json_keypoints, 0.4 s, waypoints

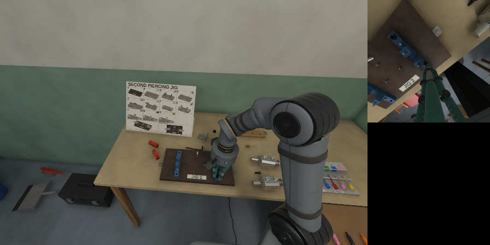R 431 56 48, -1 0 -100, 1 -100 0, 15. Base. Camera 24 176 711, 75 7 -66, 9 -100 0
{"arm": {"points": [431.7, 55.1, 167.7, 430.7, 72.8, 47.8, 430.9, 38.3, 47.7]}, "base": [0.0, 0.0, 0.000]}

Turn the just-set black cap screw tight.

{"arm": {"points": [431.7, 55.8, 167.5, 430.3, 66.4, 47.5, 431.4, 46.0, 47.4]}, "base": [-0.2, 0.0, 0.000]}
